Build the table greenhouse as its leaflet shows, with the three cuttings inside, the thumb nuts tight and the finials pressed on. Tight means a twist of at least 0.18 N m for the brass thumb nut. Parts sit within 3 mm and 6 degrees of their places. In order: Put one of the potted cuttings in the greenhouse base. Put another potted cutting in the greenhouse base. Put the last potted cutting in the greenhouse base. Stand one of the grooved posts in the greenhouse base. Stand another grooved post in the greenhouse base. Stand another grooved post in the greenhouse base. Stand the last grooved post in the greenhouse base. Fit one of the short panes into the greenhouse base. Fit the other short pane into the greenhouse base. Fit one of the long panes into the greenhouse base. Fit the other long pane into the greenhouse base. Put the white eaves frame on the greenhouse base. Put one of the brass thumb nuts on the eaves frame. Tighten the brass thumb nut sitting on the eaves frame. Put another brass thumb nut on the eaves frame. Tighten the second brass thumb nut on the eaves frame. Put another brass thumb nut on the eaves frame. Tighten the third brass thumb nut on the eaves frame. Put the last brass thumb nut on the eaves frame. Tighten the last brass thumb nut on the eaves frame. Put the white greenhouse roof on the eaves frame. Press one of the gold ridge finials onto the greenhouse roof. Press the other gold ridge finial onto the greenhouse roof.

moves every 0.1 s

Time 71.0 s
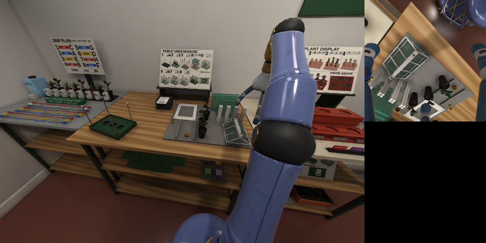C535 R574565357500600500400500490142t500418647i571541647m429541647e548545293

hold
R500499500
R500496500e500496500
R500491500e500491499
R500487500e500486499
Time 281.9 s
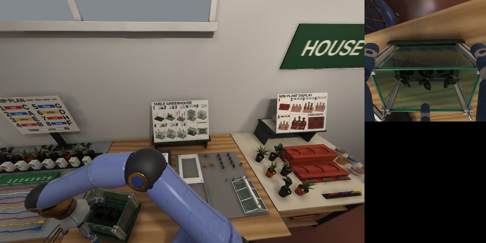C535 R405659290503600502424501565142t500417646i571541647m429541647e479566292

R502486502500501500500t500506500i498499500m502499500
R507475506500504500500t500514500i493496500m507496500
R519476518500514500500i490494500m510494500
R531485530501523500500t500510500i491494500m510494500
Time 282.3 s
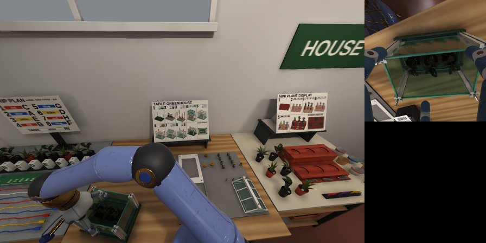C535 R410650295503600502434500576127t500430647i562536647m438536647e484562292

R538495537501527500500t500506500i491495500m509494500
R540504538500528500500t500505500i491495500m510494500
R540509538500528499500t500505500i491495500m510494500
R539510538501528499500t500505500i491495500m510495500
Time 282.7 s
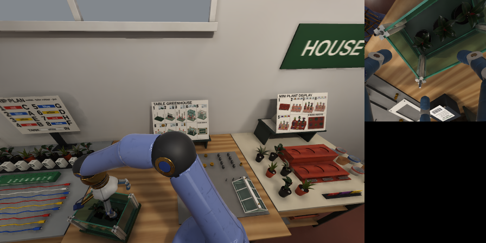C535 R428652312504600501471500596105t500437647i552530647m449529647e496555293

R539510538501528499500t500507500i491495500m510495500
R540510537501528500500t500508500i491494500m510494500
R540511537501528500500t500508500i490494500m510494498
R539510537501528499500t500508500i490494497m510494494
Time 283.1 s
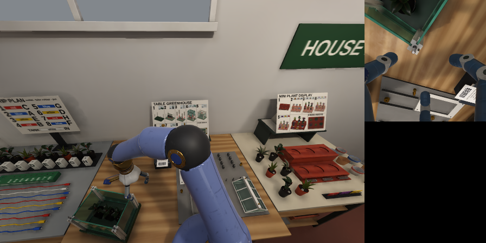C535 R444657328504600501513498599082t500446647i541524647m461522646e503552295

R539511538501528499500t500508500i490494492m510494490
R539511538502528499500t500508500i490494488m510494488
R539510538502528500500t500510495i491495488m504498494
R539510537502528500500t500512491i496498494m503498495
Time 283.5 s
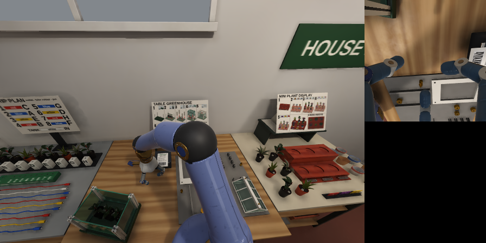C535 R461662345505600501554497584056t500458644i528516634m471516635e508552299

R540511537502528499500t500512488i498499497
R540511537502528499500t500509493i498499498m502499498
R539510538502528500500t500504501i495497497m505497497
R539510538502528500500t500498501i500500499m500501500e509509519
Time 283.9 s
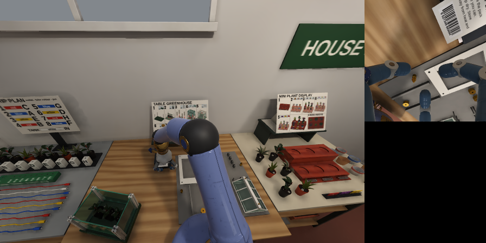C535 R478666361506600500584495554044t500468637i525514631m475514632e511554305

R539512538502527499500t500501497i501501501m499501501
R539513537502527499500t500500498i499500500m501500500
R535516534502525500500t500500499i501501501m499500501
R531519529502522500500t500501498m499500500
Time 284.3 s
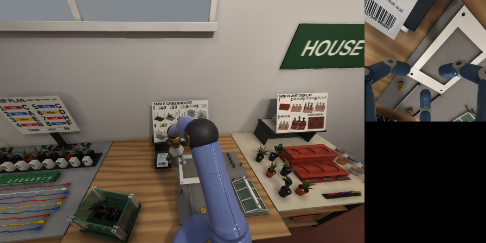C535 R493672375506600500597494522045t500467635i526515632m474515632e514560315

R520521519502515499500
R509519509502507499500
R502511503
hold
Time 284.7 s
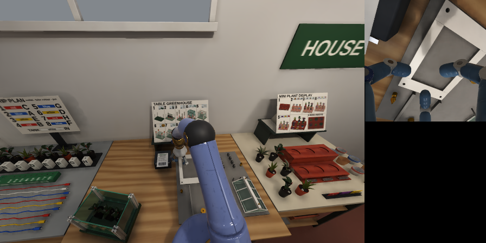C535 R498679380507600501599493508046t500469633i527516633m473516633e513565320

hold
hold
hold
R501511499
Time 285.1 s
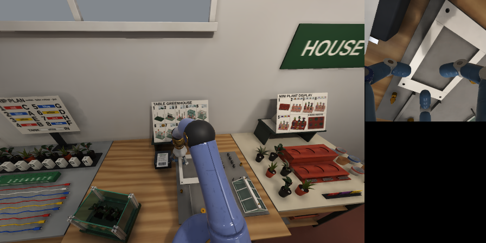C535 R498680380507600501599493508046t500469633i527516633m473516633e513565320

R501524498
R500533498
R500535499
R500530499500500501500
